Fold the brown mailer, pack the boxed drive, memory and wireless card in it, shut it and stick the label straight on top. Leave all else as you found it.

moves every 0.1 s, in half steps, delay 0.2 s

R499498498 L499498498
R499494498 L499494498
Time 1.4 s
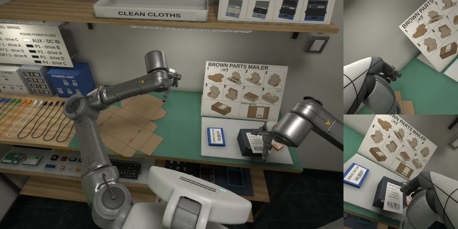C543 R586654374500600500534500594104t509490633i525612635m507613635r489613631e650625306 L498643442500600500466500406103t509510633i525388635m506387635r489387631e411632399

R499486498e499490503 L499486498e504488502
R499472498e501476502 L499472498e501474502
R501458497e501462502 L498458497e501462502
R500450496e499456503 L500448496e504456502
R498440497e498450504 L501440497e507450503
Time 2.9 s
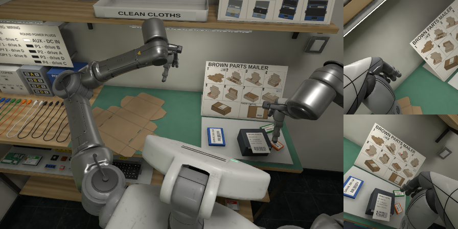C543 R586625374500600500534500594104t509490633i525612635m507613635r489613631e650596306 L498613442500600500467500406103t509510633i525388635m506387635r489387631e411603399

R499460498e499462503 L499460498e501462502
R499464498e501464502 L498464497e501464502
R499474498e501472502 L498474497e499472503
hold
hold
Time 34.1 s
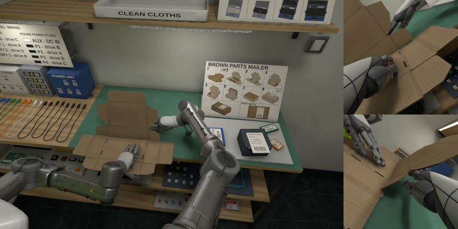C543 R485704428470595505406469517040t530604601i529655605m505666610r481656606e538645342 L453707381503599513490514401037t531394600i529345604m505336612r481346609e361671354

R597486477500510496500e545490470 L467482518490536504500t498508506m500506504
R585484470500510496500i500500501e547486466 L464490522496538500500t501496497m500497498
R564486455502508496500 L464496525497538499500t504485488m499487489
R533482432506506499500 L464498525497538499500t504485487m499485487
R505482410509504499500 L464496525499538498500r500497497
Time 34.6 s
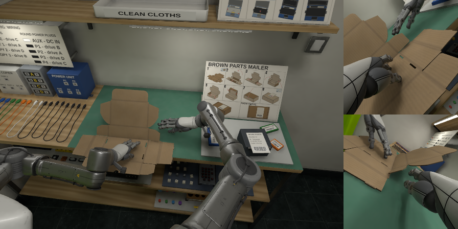C543 R512702423474596508407473526040t530604601i529655604m505666610r481656606e556640329 L445701386502600505460506408047t527410615i529345604m505349623r481346609e344658357

R490480398512502500500e577482405 L464496525501538497500m500495494r500497496
R484478392513502501500e568476406 L464496525501538497500t501497496
R483478393511502503500e559470409 L464498525500538500500r499497496
R480482397511502503500e547472417 L463498528500536500500r499497496
R477486399511502503500e538470422 L463498528499536498500r499497496
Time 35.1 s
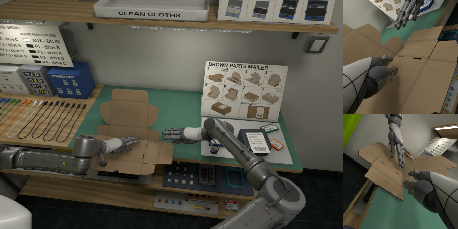C543 R512697400476595518408472526040t530604601i529655605m505666610r481656606e576633304 L437700392503600504432505427040t530396602i529345604m505335610r482346609e329646356

R467492405511506503500e530466432 L465496527501536497500
R456502419510512501500 L467496523502534499500
R452510434510518501500e513462471 L469498522500532500500
R454508449508516502500e507480481 L474498519500524500500
R455504458509510504500e502526477 L481498514499518498500
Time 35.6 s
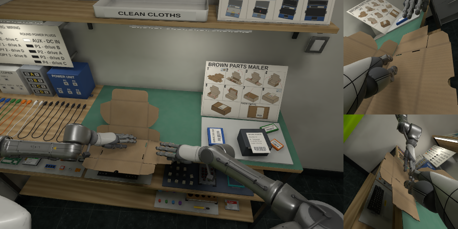C543 R505695377478593529410469530040t530604601i529655605m505666610r481656606e583623288 L429700399504600503412505452039t530396601i529345604m505335610r481346609e322632357

R457508461507508503500e501570464 L485498510500516500500
R462510465507508503500e498584459 L486496508500516500500
R458512463508510502500e491608447 L483500511498518501500
R443516451513516501500e472648428 L474498519498526501500
R442518444513520501500 L468496525500532500500
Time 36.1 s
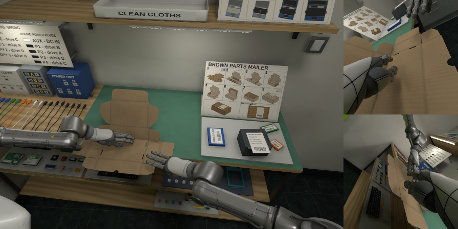C543 R494697367479591536414466537040t530604601i529655605m505666610r481656606e583638278 L425700402505600502405505469039t530396601i529345604m505335610r481346609e323622358

R464510466510514501500 L466494526500534500500
R488502489504506500500 L467494523500536500500e515500509
L467498523498538501500
L472498522498534501500
R499500498 L483498511498520501500
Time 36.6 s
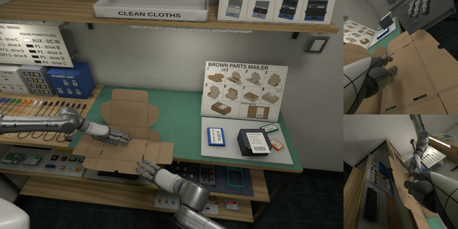C543 R485699359483588544418462543040t530604601i529655605m505666610r481656606e578659267 L417699408506600501400506497039t530396601i529345604m505335610r481346609e325618360

hold
hold
L499498498500500500500
hold
L499500498
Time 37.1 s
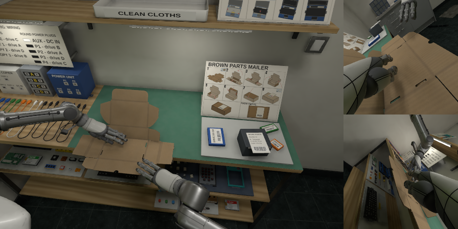C543 R485699359483588544418462543040t530604601i529655605m505666610r481656606e577659267 L414699411505600499401505510039t530396601i529345604m505335610r481346609e326620361

hold
hold
R498496497 L500498496
hold
hold
hold
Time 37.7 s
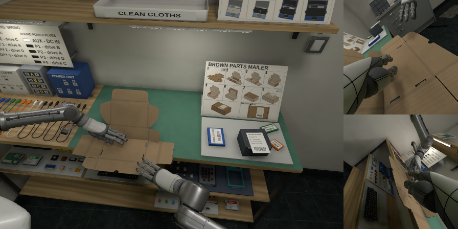C543 R485699359483588544418462543040t530604601i529655605m505666610r481656606e577659267 L414699411505600499401505510039t530396601i529345604m505335610r481346609e326620361

Ri500499501
Rt500498502i501494507m500485513r500496504
Rt499495502i502485514m500431527r502459524
Rt498487502i503473521m501387496r506404512
Rt498485499i502477516m501399448r508392464
Rt498487500i501485509m502447434r505430435
Rt499494497i500490505
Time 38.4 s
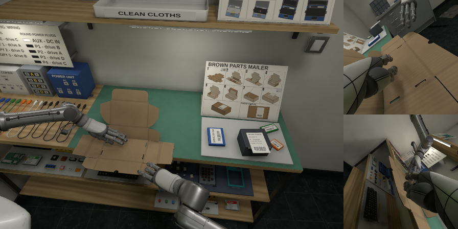C543 R485699359483588544418463543000t529598603i531634623m504571627r486585629e577659267 L414699411505600499401506510039t530396601i529345604m505335610r481346609e326620361

Rt500497499i500492504m500500488
Rt499497501m500501495r500500494
R492504498500502500500t499497502m500500498r500500498 L499506498
R467524497500506500500m500500498 L499532498500502500500
R445544499500508500500 L496554498500504500500
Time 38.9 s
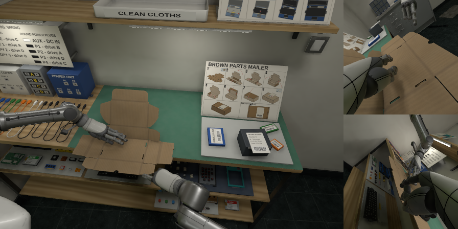C543 R485699359483588544418462543000t528587601i531619631m505543571r489540564e577660267 L414699411505600499401505510039t530396601i529345604m505335610r481346609e326621361

R434548504500510500500t500499501 L496558498
R436538511502508499500 L499544498e514524503
R443518529 L500532496m499503505
R457504541500502500500 Lt499503505r500504504
R479498530 Lt499504507i500502502r500501500
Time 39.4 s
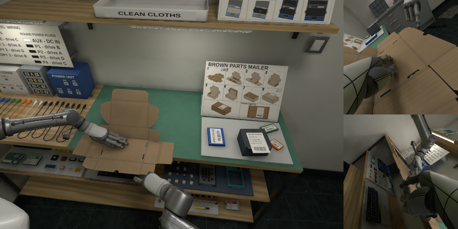C543 R471709361486588545421462549000t527586601i531619631m505543570r489541564e561682270 L414708411509600500401509511038t532392595i529344603m505331605r481343605e327628360

Lt498506508i500502503m499504505r500504504
R500498500i498502499 Lt498505507i501502503m499504505r500504504
L499518494500502514500t498506508m499505505r499501499
Ri498503498 Lt498508510m500505506r499501498
Ri498504498 Lt498507509i501501501m500506507r500500497
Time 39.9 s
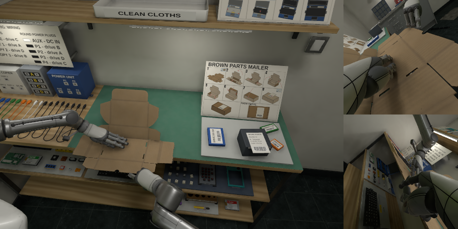C543 R467709365486588545421463549000t527586601i532616632m505543570r489541564e559684274 L414708411512599500401512511037t532391595i529344604m505331606r481344606e327629360

R502490503499500498500i497504498 Lt498508510m500507508r500502499
R502464511497500495500i497503499 Lt498509511i501502502m500509510r500500498
R503440520490500492500i497503499 Lt497510512i501503503m500509511r500500499
R505428530483500492500 Lr500500501
R504432540478498490500i497506498 L499520494t497511513i501503504m500510511r500501503
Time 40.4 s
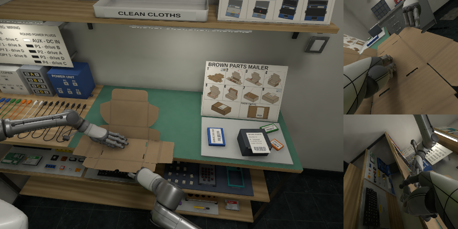C543 R467705366488589544420465549000t527586601i532615632m505543570r489541564e561679281 L414708411511599499401511511036t532390595i529344603m504331606r481344602e327629360

R506444551472498489500 Lt497512514m501509510r500501504
R506456560468498490500i497507498 Lt496513515m501510510r501502504
R509474563464498492500i497507498 Lt496514515i502502502m501512512r500501501
R508490561465498493500i497506498 Lt496515516m501512512r500500501
R508504554469500496500 Lt496515516
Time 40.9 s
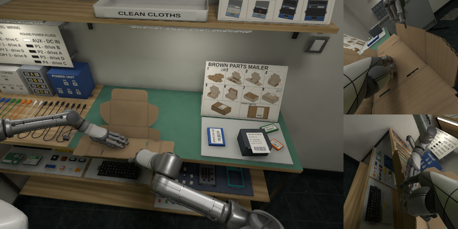C543 R469692377495597523416484551000t527586601i531618631m505543570r489541564e564658308 L415708411511599499401511511036t532391596i528345605m504332607r481344605e327629360

R505512542474502500500 Lt496517518i501502501m502511512
R504510526 Lt495518518m502512512r500500499
R502504511494504499500i496502499 Lr500498498
Lt496516517i500501501m502512513r500500499
R500498496503502498500i496501500 Lt496517518m503512513r500501501
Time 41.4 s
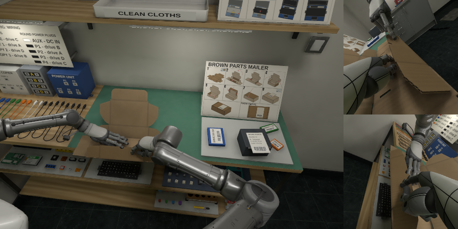C543 R470693386496600502415496552000t527586601i531621630m505543570r489541564e561651317 L415708411512599499401512512037t531393597i530346605m504333608r481343605e327629360

R499490475513502499500i496500500
R496486455523504500500 Lm503513513
R495498447528506504500i498499500 Li499500501
R495514447529504505500i499499501
R495530447530504507500i500498501 Lt496517518
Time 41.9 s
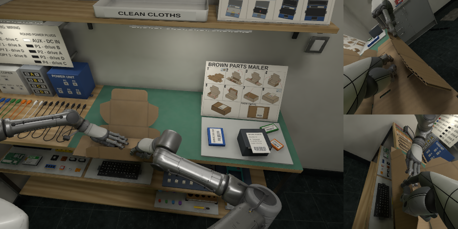C543 R469691380497599513415490552000t527586601i529621630m505543570r489541564e564656310 L415708411512599499401512511037t531394597i530347605m504333609r481344606e327629360

R495534454526504507500i502498501 Lm504513513
R495524473515502505500i503498500
Lt496514516
Lt496515516i499500500m504513513
Lt497512514i499499499
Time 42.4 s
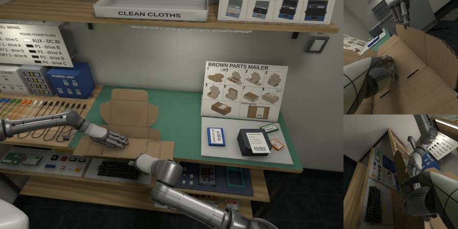C543 R468697371492594533418475551000t527586601i530619631m505543570r489541564e564669294 L415708411512599500401512511038t531394598i529346606m504334610r481344606e327629360

Lt497511513m504514513
Lt496514514
R500500500 Li501500500
Lt496514515
Lt496515517i501500500m505515515
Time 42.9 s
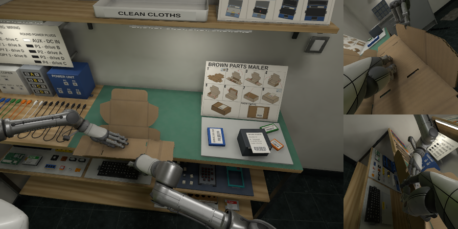C543 R468697371492594533418476551000t527586601i531618631m505543570r489541564e564669294 L415708411512599500401512511038t531393597i528345605m504333609r481344605e327629360

R500500500 Lt497512514i500500499m505515515
Lt496514516m505516515
Lt497509512i500500499
R518506498500492500500 Lt497512514i500500501
R540514496497482502500 Lt497510512i500500501m505516515
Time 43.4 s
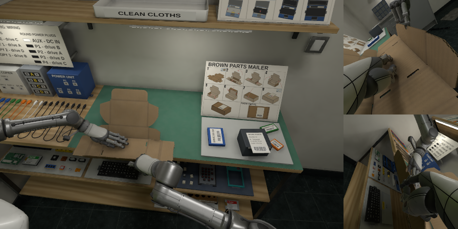C543 R468697371492594533418476551000t527586601i531618631m505543570r489541564e564669294 L415708411512599500401512511038t531394597i529345604m504334609r481344606e327629360

R558516499495476503500 Lt498508509
R564512505495474503500 Lt498509511
R569506516494474501500 Lt498508510m505517516
R572502528490476499500 Li500500499
R563492548486478500500e509396553 Lt498506509i500500499
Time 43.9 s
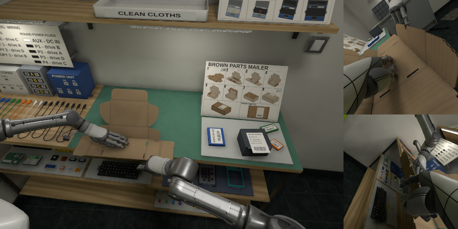C543 R482701372485595527409476535000t527586601i531619631m505543570r489541564e577647293 L415708411512599500401512511038t531394597i529345605m504333609r481344605e327629360

R546482566480478503500e485448566 Lt498506508i500501500m505518517
R514474576477476505500 Lt499504506i500500501
R485476582477476505500 Lt499504505
R458482576482474504500 Lt499504505m505519518
R435488559489474502500i499501500 Lt499503504i500501500
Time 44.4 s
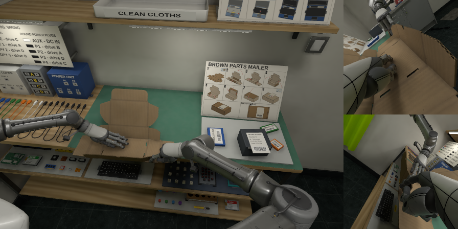C543 R490698387479597509404478519000t527586601i532618631m505543570r489541564e572635310 L415708411512599500401512511037t531392596i529345604m504333608r481344605e327629360

R423498531496472500500i498501500 Li500501501m505520519
R417510502499470498500e440516563 Lt499502504i500501500
R435514486502476499500i499503499 Lt499502503m505521519
R466506491i500503499 Lm505521520r501500500
R491502496500498500500i501503499 Li500501502m505522520
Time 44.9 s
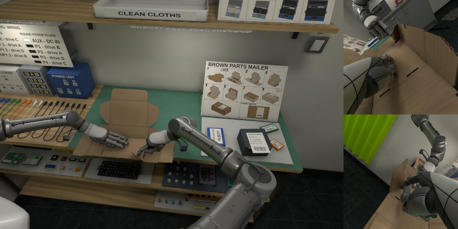C543 R473699393477597499403477497000t527586601i530617631m505543570r489541564e558641327 L415708411512599500401512511036t532391595i529345604m505332608r481343605e327629360

Lt499504504
R519494504500508500500 Lt499503504
R551486510500520500500i501501500 Li500501501r500501501
R577484506500528500500i501500500 Lt499503504m504523520
R585492492500528500500 Lt500501502
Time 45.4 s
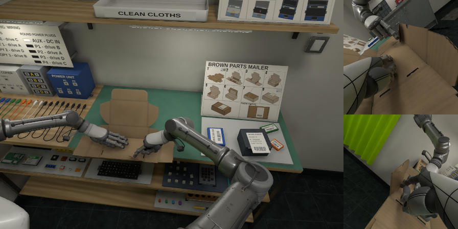C543 R476697394478597500403478502000t527586601i531620630m505543570r489541564e560640325 L415708411512599500401512511037t531392596i529345605m505333608r482343605e327629360

R583496498500524500500i500499500 Lm504524521r499500500
R581498525500520500500i500499500e520488478 Lt500500501
R574500551498516501500
R566502565497516502500 Lt500501501m504524521
R552508572490516504500 Li499500500m504525521
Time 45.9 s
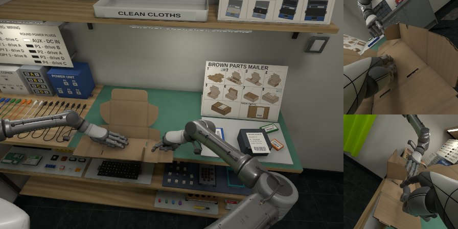C543 R498696399478597505405477522000t527586601i531619631m505543570r489541564e568636316 L415708411512599500401512511036t532392596i529345605m505333609r481343605e327629360

R536514584484516508500 Lt499502502
R522518595479516511500
R513520600477518512500 Lt500501501m504525521
R491516576479514508500 Lt500500501m504526522
R457514534487504501500
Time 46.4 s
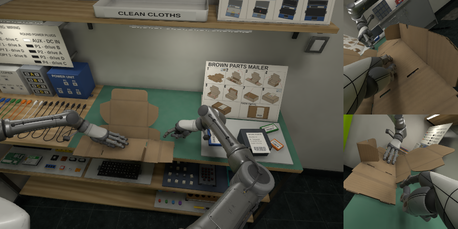C543 R507700421469595494412473539000t527586601i531619631m505543570r489541564e552641332 L415708411512599500401512511037t531392596i528345604m505333609r481343605e327629360

R435510505493498497500 Lm503526522
R429508495495498496500 Lt500502502m503527522
R446496484503500493500 Li501500501
R479478463516506488500 Lm503527522
R497464443527510486500 Lt500500501m503527523
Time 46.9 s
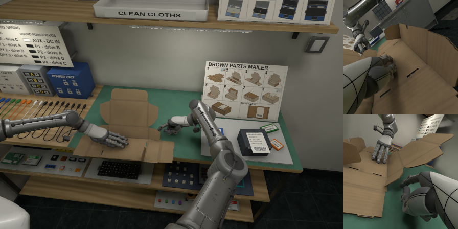C543 R494703424469594487412477542000t527586601i531619631m505543570r489541564e544643338 L415708411513599500401513511036t532392596i528345604m505333609r481343605e327629360

R484462430531512485500 Lt500500501i500503502m503528523
R456470433528514488500 Lt500499500i500504503
R429482450516518495500e532488468 Lt500502501i500502501
R415498473504524500500i501500500e498516497 Lt500501502i500499499
R415516499501530502500i502501500 Lt499502502
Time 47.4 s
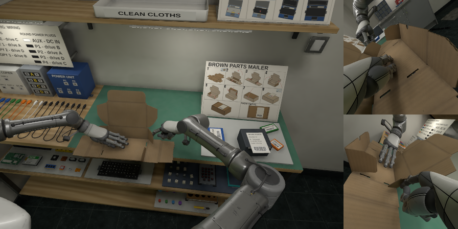C543 R487695410481598511415479548000t527586601i530617631m505543570r489541564e564636322 L415708411513599500401512511035t532391596i529347606m504334609r481343605e327629360

R430522513501530502500 Lt499503503i500499499
R460516511501518502500i501502500 Lt499503504m504527522
hold
Ri500502499 Lt499504506
R512498497502496499500i500502499 Lt499504505m504526522
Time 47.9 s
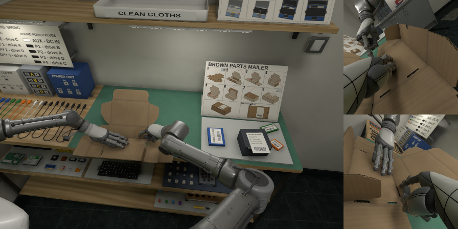C543 R473698411483598514426478563000t527586601i532619632m505543570r489541564e559645324 L415708411513599500401512511035t532391596i529345604m505334609r481343605e327629360

R536486489500482500500
R561480488500472500500i499500500 Lt499505505
R579484502500470500500 Lt499505506
R573492511498474501500i499499500 Lt498507508
R541494510498484501500i500499500 Lt498507508
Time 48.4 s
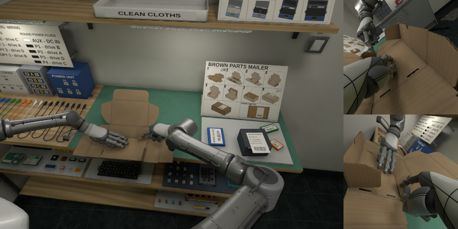C543 R484696410481597512416477550000t527586601i531620631m505543570r489541564e564635322 L415708411512599500401512511036t531392597i529345604m505334609r481343605e327629360

R514498503 Lt498508510
R501498502 Lt498507508
Lt498507509
hold
hold
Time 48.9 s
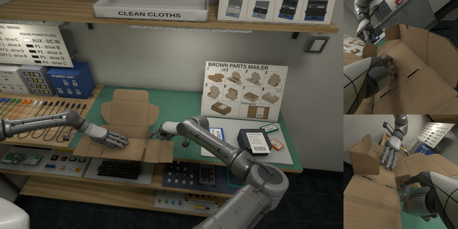C543 R490695411480597511413477544000t527586601i531619631m505543570r489541564e564635322 L415708411513599500401512511037t531393598i529345604m505334610r481343605e327629360

R534504474501496502500 Lt497510511
R563510446 Lt497511512
R561510417507498500500
R533506402514500496500e556478413 Lt497511513
R513504395517502494500e552466413
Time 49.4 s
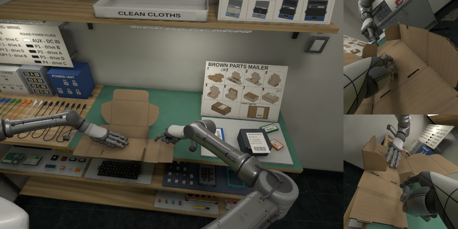C543 R498696404479597511413476543000t527586601i531619631m505543570r489541564e569635316 L415708411513599500401513511037t531393598i529345604m505335611r481343605e327629360

R505506398516506495500e545474410 Lt497511512
R505510414514516496500e532510412 Lt497512512m504524519
R504514431512524497500e521558405
R506516445513530499500e508594399 Lt497512513
R510518451515534498500e494610395 Lt496514515m504523519
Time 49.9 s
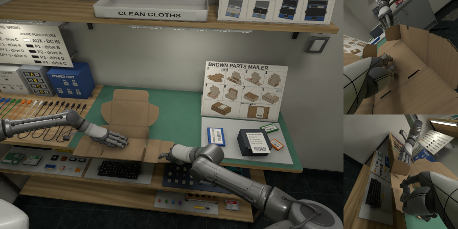C543 R502698379486595528416474548000t527586601i531619631m505543570r489541564e582634288 L415708411513599500401513511038t531395599i529345604m504336611r481343605e327629360

R513522457515534498500e481610401 Lt497512513
R513530464512532497500e470608410 Lt496516516m504522518
R512548481508522497500e467588440 Lt497511512
R507564500 Lt498509511
R504548528 Lt498507509m505521517
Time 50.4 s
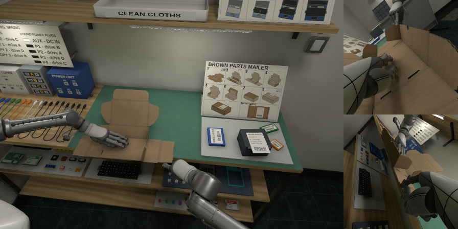C543 R505704369496592540430469565000t527586601i531619631m505543570r489541564e578658265 L415707411513599500401513511039t530396599i529345604m504336612r481343605e327629360

R501518551 Lt498506508
R504480552500496504500 Lt497510511m505521517
R504450540499490510500 Lt499505507
R499432529498480515500i499500500 Lt498508510
R490426525497474518500 Lt499503506
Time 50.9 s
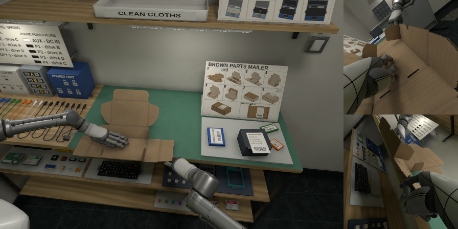C543 R506706379493591540429467563000t527586601i532618631m505543570r489541564e578657273 L415708411513599500401512511038t531395598i529345604m505335610r481343605e327629360

R488440522496476517500 Lt498505507
R487460517496482512500i499501500 Lt499503505
R485474514494486509500e502418553 Lt499502503m504522519
R488478515494488506500i499501500e497428549
R488480515496488505500e492428552 Lm504522520
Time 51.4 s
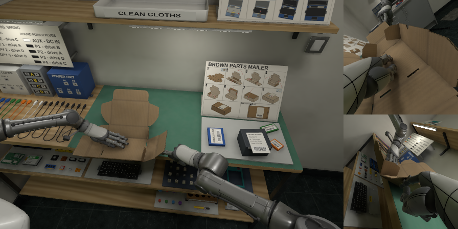C543 R503694384475590535423460550000t527586601i531618631m505543570r489541564e583630287 L415708411512599500401512511036t531392597i529345604m505334609r481343605e327629360

R481476519494486506500e488452550 Lt499504505
R462466526491478508500i500502499e480520548 Lt499505505
R443458533487468510500 Lt499505506m503523521
R435462536485464510500 Lt499504505m503524521
R426470539486464504500i501503499 Lt499503504
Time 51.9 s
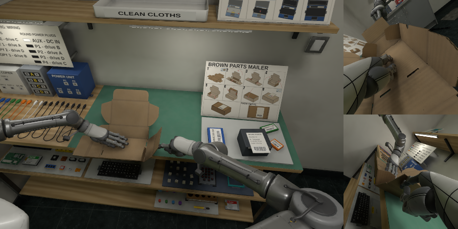C543 R496687390464590525418457539000t527586601i530617632m505543570r489541564e579627299 L415708411512599500401512511037t531392596i529345604m505333609r481343605e327629360

R416484538489468493500 Lm503523520
R423492531493476488500e445502586 Lt499502503
R453498515
R501500502502496499500 Lt500502503m503524521
R555502494503496508500 Lt500502502
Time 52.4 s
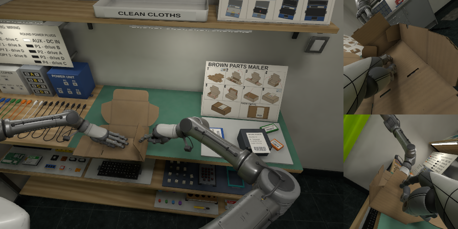C543 R478683397463593508410462521000t527586601i531619631m505543570r489541564e568632319 L415708411513599500401513511036t532392596i529345604m505333609r481343605e327629360

R590510493503494512500
R597528494501494513500e514534465
R593542494500494512500 Lt500501502m503525521
R588544494501496509500i500499500
R584528490 Lt500500501
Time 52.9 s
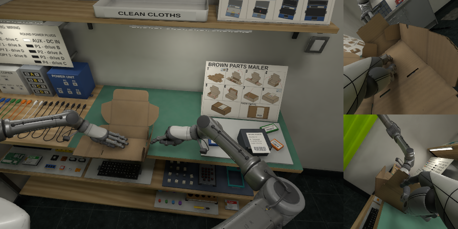C543 R497687396454589509413454516000t527586601i531620631m505543570r489541564e571639311 L415708411513599500401512511037t531392596i529345604m505333609r481343605e327629360

R573494485499506494500 Lt500499500m502526522
R553462479496514486500 Lt500500501
R518440472494522483500e539420457 Lt499502502
R490432469493528481500 Lt500501501m503527522
R477428467495530480500 Lt500502501m503527522
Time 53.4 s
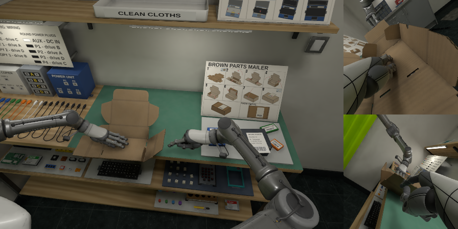C543 R513685391460591510412459524000t527586601i531619631m505543570r489541564e577632301 L415708411513599500401513511035t532391596i529345604m505333609r481343605e327629360

R477440470495526484500 Lt499503504
R485462483
Lt499502503
hold
Lt499503504
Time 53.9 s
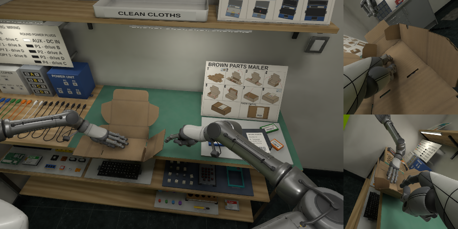C543 R510673386472595513414469541000t527586601i531619631m505543570r489541564e582616294 L415708411513599500401512511036t531392597i529345604m504334609r481343605e327629360

Lm503527522
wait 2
R497500499 Lt499504504
Lt499504505
Lt499503504
R497498499 Lt499502503
L494520494m503527522
